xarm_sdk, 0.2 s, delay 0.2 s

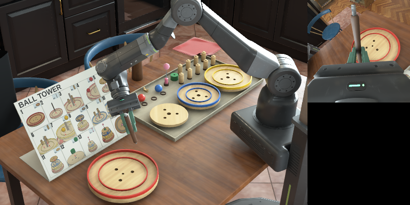R 186 538 154, -82 9 -56, 26 94 -23, 15. Base. Camera -1066 1063 1152, 75 -37 -55, -44 -90 -1
arm.set_servo_cartesian([186.4, 537.7, 154.1, -157.9, -52.5, 146.6])
arm.set_gripper_position(113)
base.move(0.0, 0.0, 0.0)

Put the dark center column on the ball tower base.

arm.set_servo_cartesian([131.3, 594.4, 151.5, -171.2, -68.0, 162.3])
arm.set_gripper_position(3)
